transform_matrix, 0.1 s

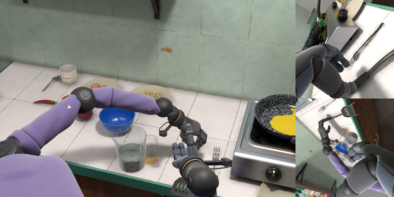R 532 -10 388, 27 89 35, -7 39 -92, 83, tips 17 -11 104, 26 92 107, 7 92 107. L 741 271 76, 21 16 -96, -78 63 -6, 35, tips 17 -15 105, 26 -65 106, 7 -65 106. Camera 56 -820 1181, 34 74 -57, 90 -44 -3
right matrix: 0.959 -0.071 0.273 0.532 -0.226 0.386 0.895 -0.010 -0.169 -0.920 0.354 0.388; gripper: 0.083; thumb: 0.017 -0.011 0.104; index: 0.026 0.092 0.107; middle: 0.007 0.092 0.107
left matrix: -0.593 -0.777 0.211 0.741 -0.762 0.627 0.163 0.271 -0.259 -0.064 -0.964 0.076; gripper: 0.035; thumb: 0.017 -0.015 0.105; index: 0.026 -0.065 0.106; middle: 0.007 -0.065 0.106

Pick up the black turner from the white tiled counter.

right matrix: 0.960 -0.071 0.272 0.532 -0.225 0.386 0.895 -0.010 -0.169 -0.920 0.354 0.388
left matrix: -0.593 -0.777 0.211 0.741 -0.762 0.627 0.163 0.272 -0.259 -0.064 -0.964 0.072; gripper: 0.023; thumb: 0.017 -0.021 0.105; index: 0.026 -0.061 0.106; middle: 0.007 -0.064 0.106
